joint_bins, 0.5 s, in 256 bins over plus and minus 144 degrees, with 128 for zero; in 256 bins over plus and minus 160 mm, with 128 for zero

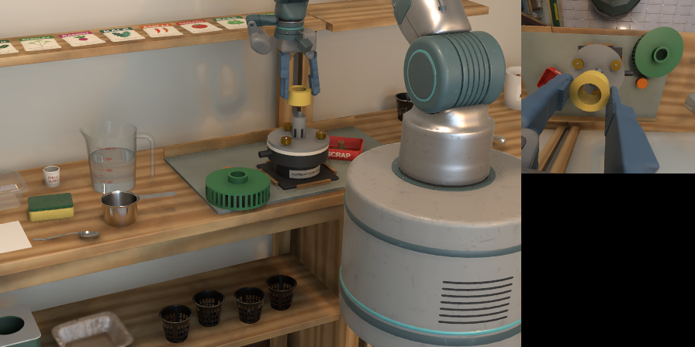R joints -14 48 85 0 47 11, 644 158 218, 0 1 -100, -5 100 1, 55. Torso joints 326. Base. Camera -1252 515 867, 90 -14 -41, -15 -99 2

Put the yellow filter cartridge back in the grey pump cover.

128 130 128 128 126 128 139 128 128 128 128
